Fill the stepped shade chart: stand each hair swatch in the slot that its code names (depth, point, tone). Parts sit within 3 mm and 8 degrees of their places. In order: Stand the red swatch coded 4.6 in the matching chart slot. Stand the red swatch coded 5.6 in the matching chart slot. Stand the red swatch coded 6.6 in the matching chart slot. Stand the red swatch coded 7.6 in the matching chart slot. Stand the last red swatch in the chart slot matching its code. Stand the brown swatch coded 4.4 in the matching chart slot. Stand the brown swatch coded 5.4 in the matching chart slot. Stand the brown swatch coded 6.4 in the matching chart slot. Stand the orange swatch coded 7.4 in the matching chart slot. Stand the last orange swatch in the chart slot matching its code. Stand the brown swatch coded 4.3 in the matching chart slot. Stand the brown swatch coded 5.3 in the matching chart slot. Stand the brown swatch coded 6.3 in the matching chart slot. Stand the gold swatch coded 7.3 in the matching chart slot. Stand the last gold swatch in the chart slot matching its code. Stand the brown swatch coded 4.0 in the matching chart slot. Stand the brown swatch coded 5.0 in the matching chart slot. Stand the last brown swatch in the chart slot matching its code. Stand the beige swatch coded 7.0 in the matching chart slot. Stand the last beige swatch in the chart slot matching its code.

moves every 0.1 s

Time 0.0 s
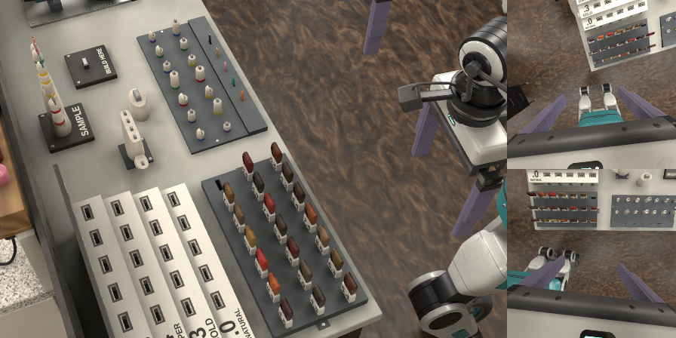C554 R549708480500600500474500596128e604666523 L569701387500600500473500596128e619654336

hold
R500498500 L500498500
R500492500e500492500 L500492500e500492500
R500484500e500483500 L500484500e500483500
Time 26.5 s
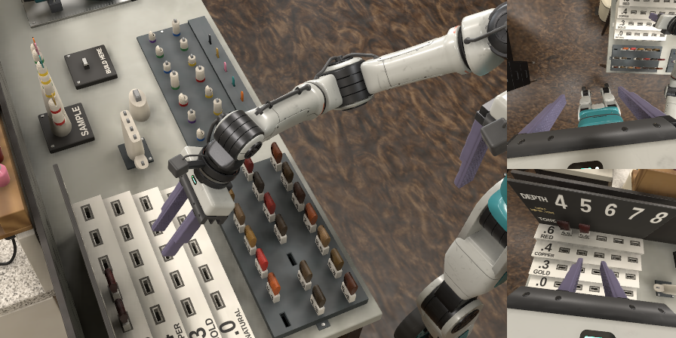C554 R467766406451584479460500592043e547734469 L578675359500600500444500583128e642628325

R527504541
R525507542
R525508542
R525508542
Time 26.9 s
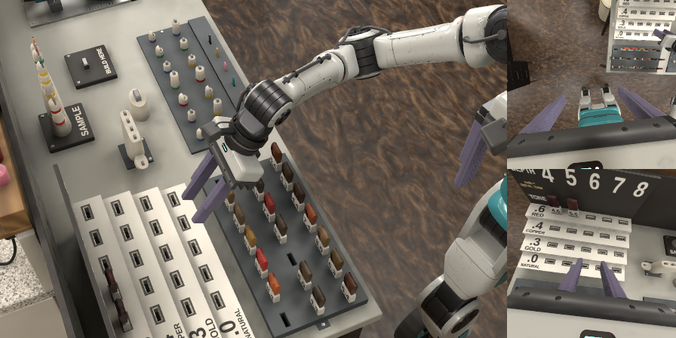C554 R478768424451584479460500592043e556736490 L578675359500600500444500583128e642628325

R525507542
R525507542
R524507541
R524508541e536491533
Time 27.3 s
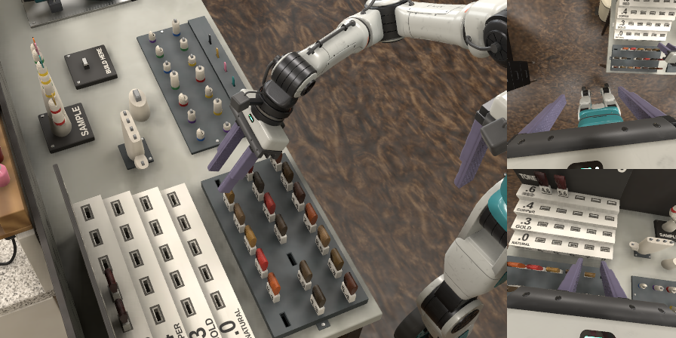C554 R489771443451584478460500592043e570730510 L578675359500600500444500583128e642628325

R525510541e541500525
R524511538
R521510533
R516509525
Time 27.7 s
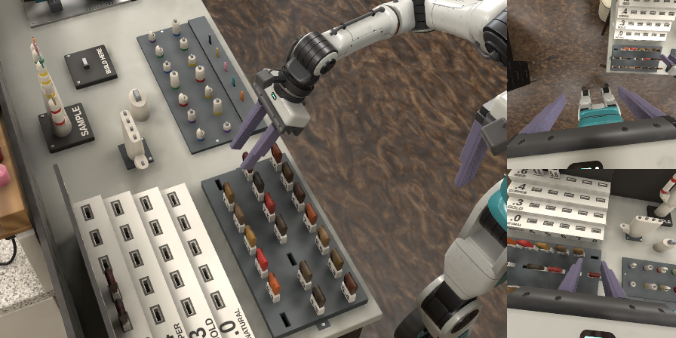C554 R499775458451584478460501592043e588732518 L578675359500600500444500583128e642628325

R510508516
R506506509
hold
hold
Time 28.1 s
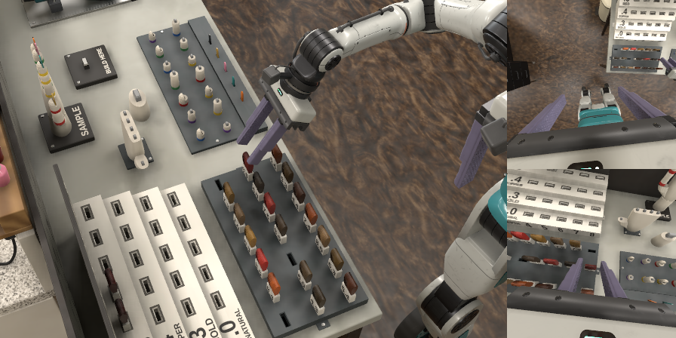C554 R501777462451585479460500592043e594733519 L578675359500600500444500583128e642628325

hold
hold
R500512500
R500525500
R500530500500500501500
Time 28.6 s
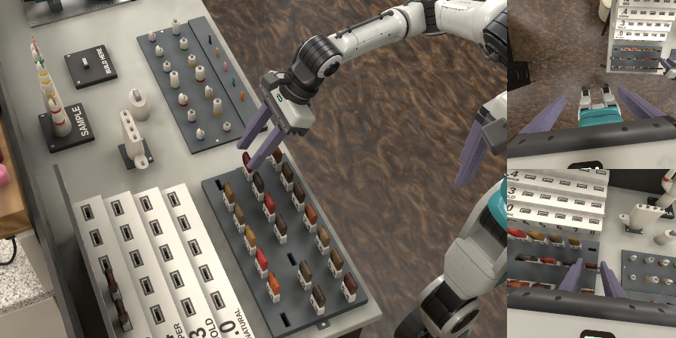C554 R501783462451585479460500592043e595734519 L578675359500600500444500583128e642628325

R500529500
R500523500499500501500
R500515500499500501460
R501508501500500500460
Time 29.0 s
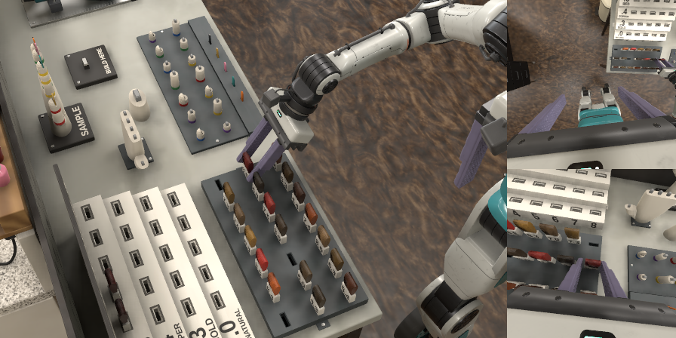C554 R501793462450584478460500592043e598738517 L578675359500600500444500583128e642628326

R500503500500500500460
R500501500500500500467
hold
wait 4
R500492500
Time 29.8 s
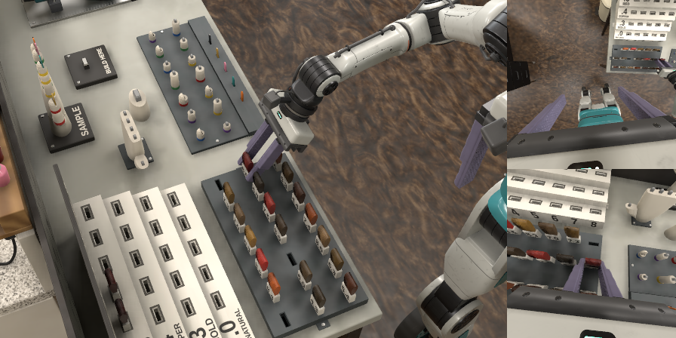C554 R501793462450584478460500592033e598738517 L578675359500600500444500583128e642628325

R499483499
R491474496
R483470492
R475471484
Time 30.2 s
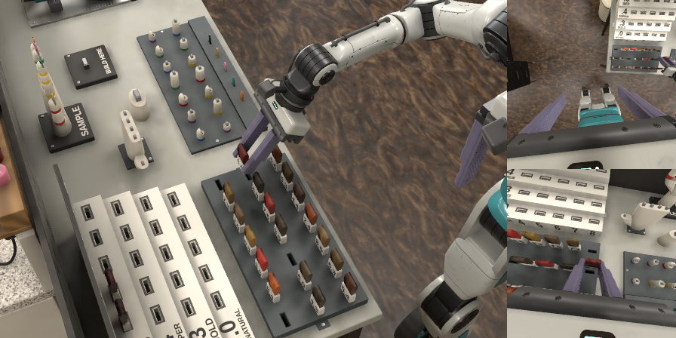C554 R498783460450584478460500592033e592735517 L578675359500600500444500583128e642628325

R469475477
R466481472
R466487469
R466491466
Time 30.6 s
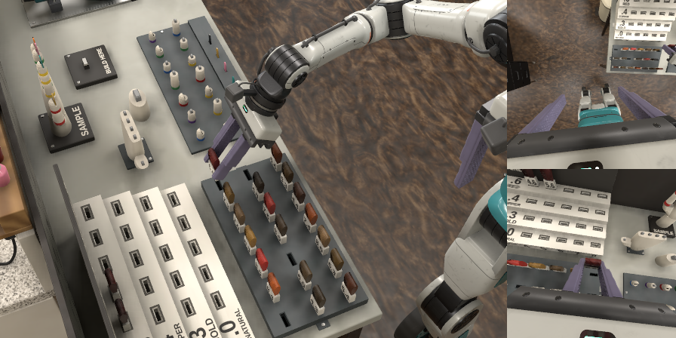C554 R483775448450584479461500592033e572730511 L578675359500600500444500583128e642628326

R466493465
R467494463
R467495462
R467495462
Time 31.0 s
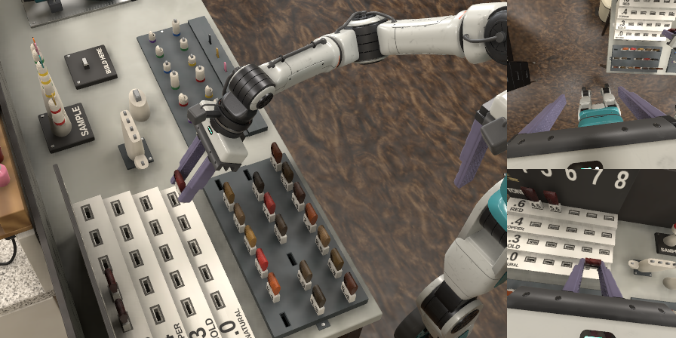C554 R468772433451584479461500592033e557733494 L578675359500600500444500583128e642628326

R467495462
R467496462
R467496462
R467497462
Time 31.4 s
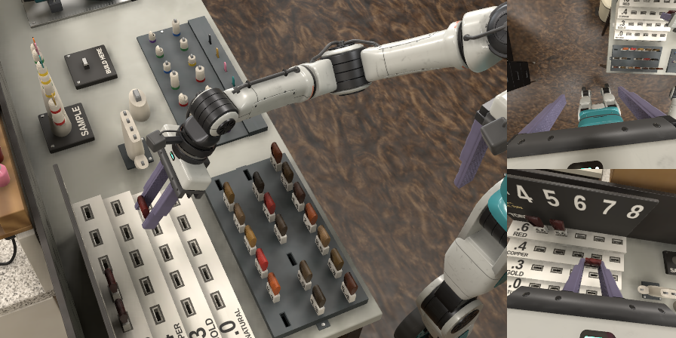C554 R453770417451584479461500592033e546731473 L578675359500600500444500583128e642628326

R467499462
R471502467
R477504472
R484505480
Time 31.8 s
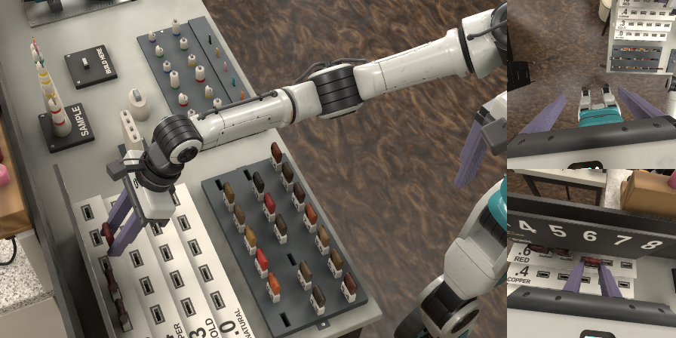C554 R440770403451584479461500592033e539722453 L578675359500600500444500583128e642628326

R490505487
R496505493
hold
hold
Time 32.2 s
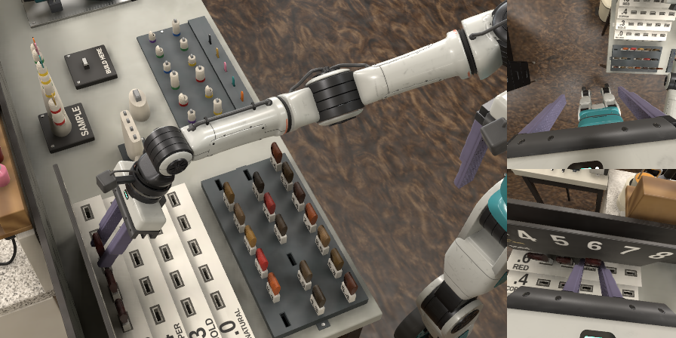C554 R437771400450584478460500592033e538720448 L578675359500600500444500583128e642628326

hold
R500500499
hold
R500503499
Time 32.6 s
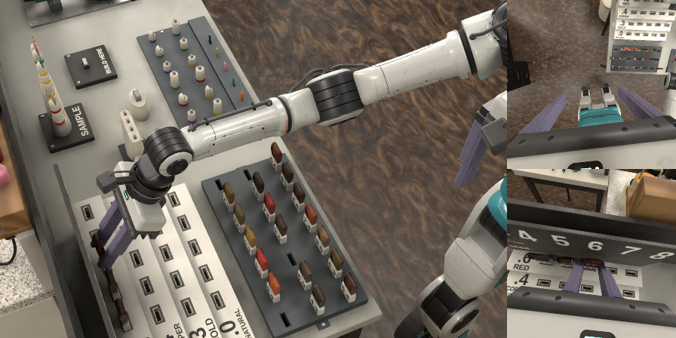C554 R437771399450584478460500592033e538719448 L578675359500600500444500583128e642628326

R500508500
R500511500
R500511500
R500509500
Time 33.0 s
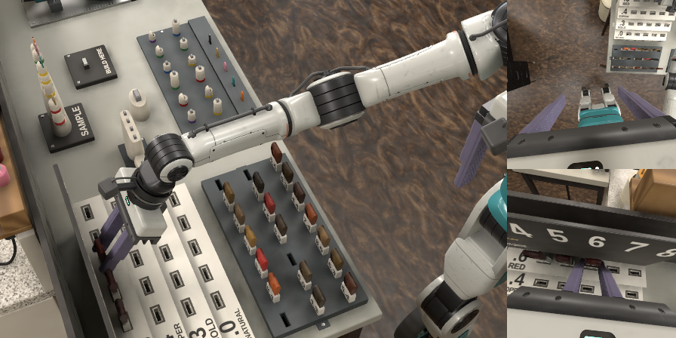C554 R437776399450584478460500592033e539720447 L578675359500600500444500583128e642628325

R500506500
hold
hold
R500501500500500500510
hold
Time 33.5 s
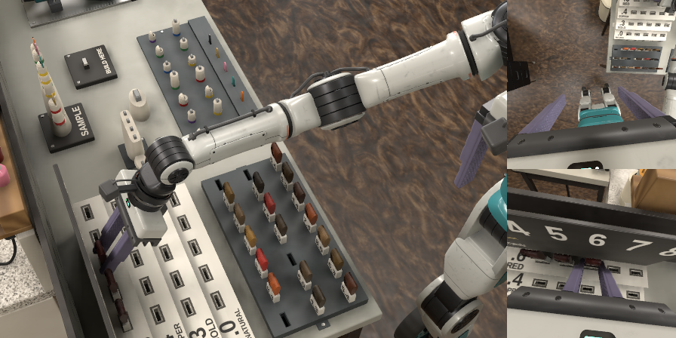C554 R437776399450584478460500592033e539721447 L578675359500600500444500583128e642628325

hold
hold
R501498501
R508493503
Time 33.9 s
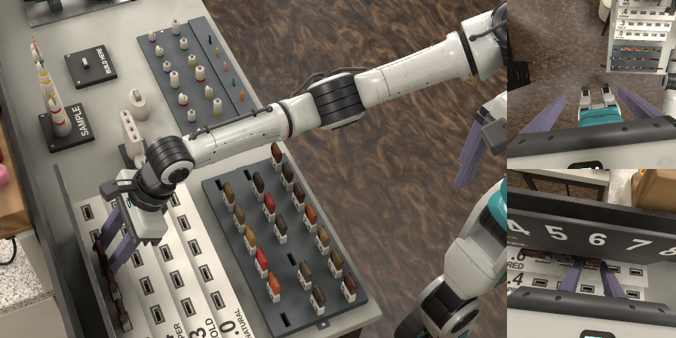C554 R438776400450584478460500592043e539721447 L578675359500600500444500583128e642628325

R516488507
R526488513
R535489518
R542493521500500499500
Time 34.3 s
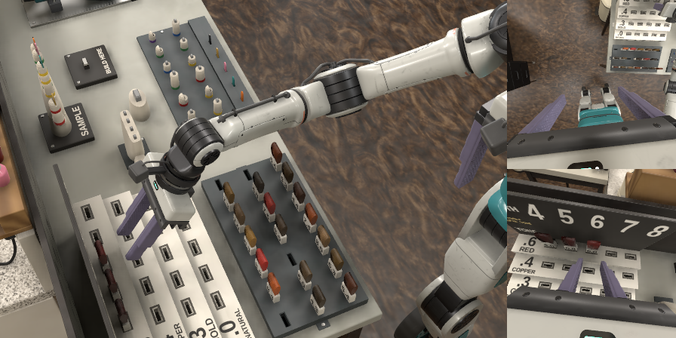C554 R451771406449584478460500592043e543730461 L578675359500600500444500583128e642628325

R546497523
R547500524
R547503524
R547504524
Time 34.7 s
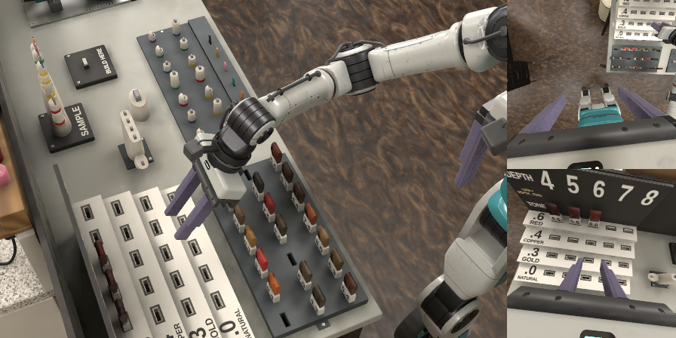C554 R472771416450584478461500592043e553737481 L578675359500600500444500583128e642628325

R547504524e524499543
R548505524501500498500
R547505525
R547506525
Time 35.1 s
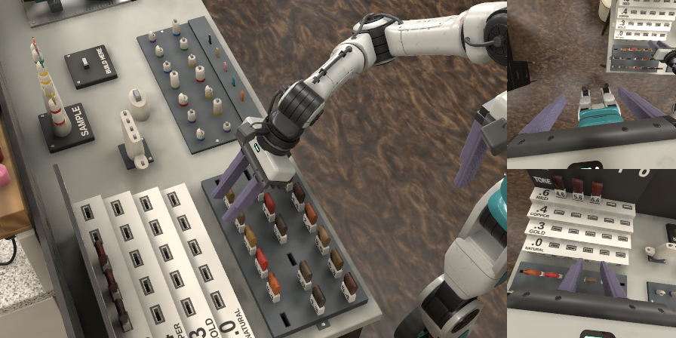C554 R493773427450584479460500592043e564736500 L578675359500600500444500583128e642628325

R546506523
R540507520
R533508517
R523508513
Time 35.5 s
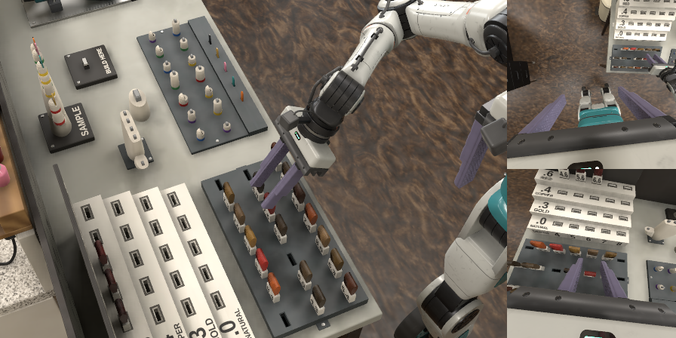C554 R509776435451584479460500592043e578732513 L578675359500600500444500583128e642628325

R514506508
R506503504
R502501501
hold
hold
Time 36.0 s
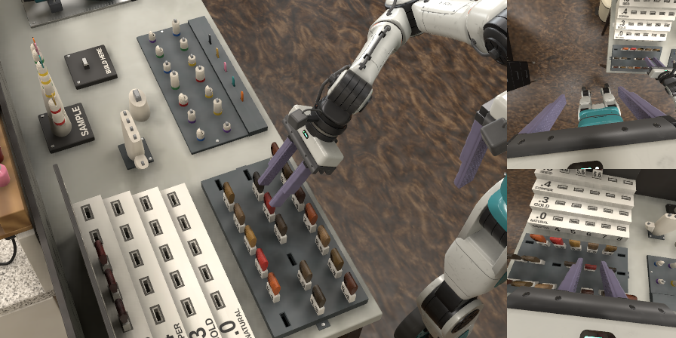C554 R512777437451585479461500592043e582732516 L578675359500600500444500583128e642628325

R500512500499500501500
R500525500499500503500
R500530500499500504500
R500530500498500504500
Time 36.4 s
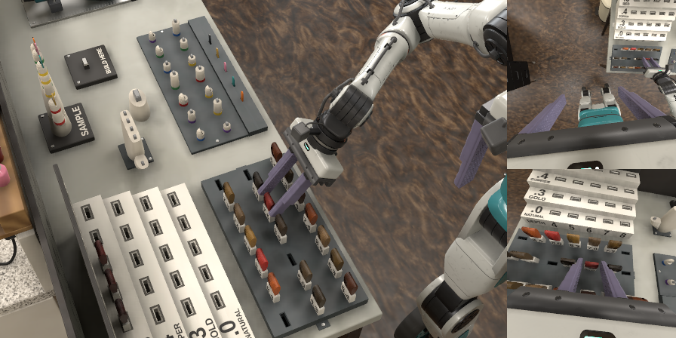C554 R512788437448582478461500592043e587735515 L578675359500600500444500583128e642628325

R500523500
R500514500500500501460
R500508500500500501460
R500504500500500500460
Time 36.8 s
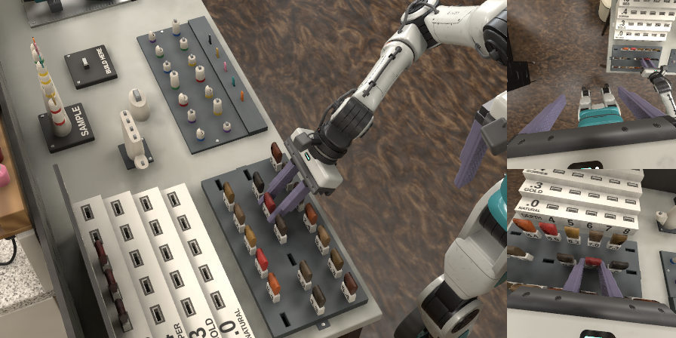C554 R512793437446581477461500592033e591738514 L578675359500600500444500583128e642628325

R501502500500500500467
hold
hold
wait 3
R501493500
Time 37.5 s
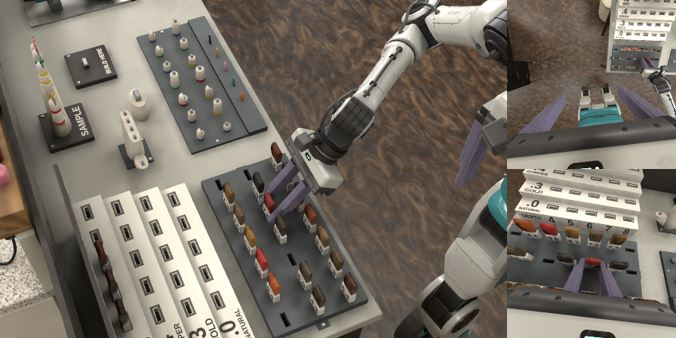C554 R512793437445580477461500592033e591738514 L578675359500600500444500583128e642628325

R500483500
R493473497
R487468494
R480464492
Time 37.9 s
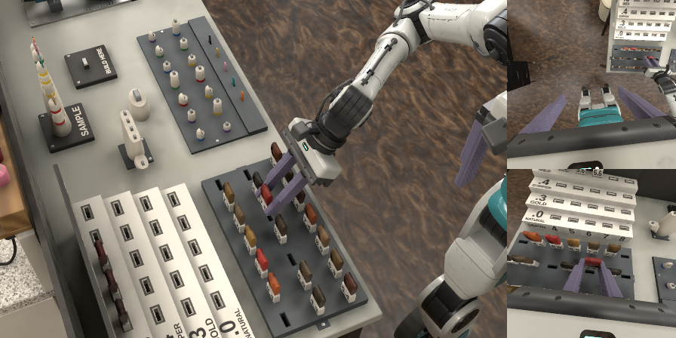C554 R509783436446581477461500592033e586736514 L578675359500600500444500583128e642628325

R473464491
R465471490
R458478489
R455485488
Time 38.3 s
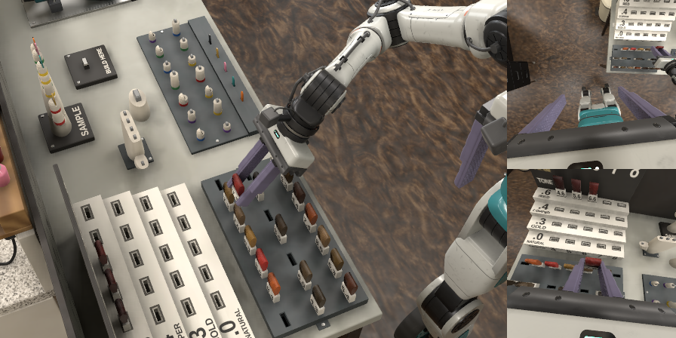C554 R494770431446581477461500592033e570733508 L578675359500600500444500583128e642628325

R454489488
R453492488
R452493488
R452495488
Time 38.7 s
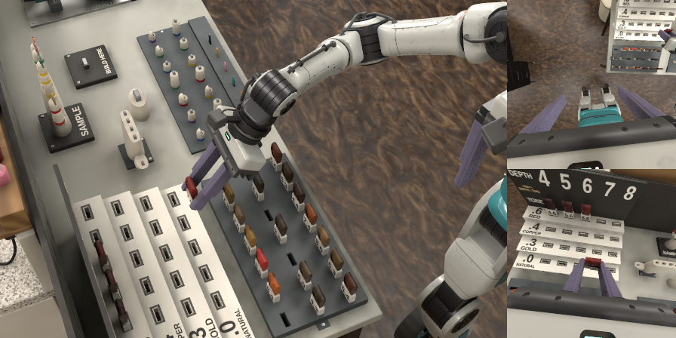C554 R473766426447581477460500592033e557733495 L578675359500600500444500583128e642628325

R453496488
R453498488
R453501487
R453505485
